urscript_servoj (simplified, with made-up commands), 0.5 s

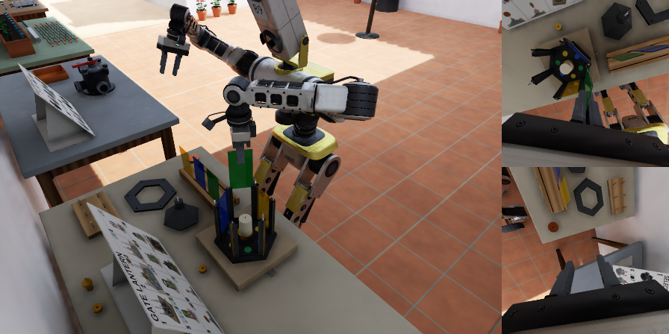R joints 143 80 -99 121 -75 105 -48, 347 -340 387, 39 0 -92, 92 0 39, 42. L joints 133 45 -116 107 -61 88 25, 400 195 306, 0 0 -100, -50 -87 0, 2. Torso joints 357. Base. Camera 838 826 873, -47 -63 -62, -79 61 -1
right: servoj([2.4888, 1.4025, -1.7317, 2.1140, -1.3107, 1.8243, -0.8311])
right: rq_move(157)
left: servoj([2.3240, 0.7847, -2.0330, 1.8737, -1.0569, 1.5288, 0.4335])
left: rq_move(249)
set_torso([0.357])
set_base([0.000, 0.000, 0.0000])

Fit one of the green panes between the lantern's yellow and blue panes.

left: servoj([2.2102, 0.8073, -2.0839, 1.9583, -1.1833, 1.3967, 0.4834])
left: rq_move(254)
set_base([0.000, 0.000, 0.0004])
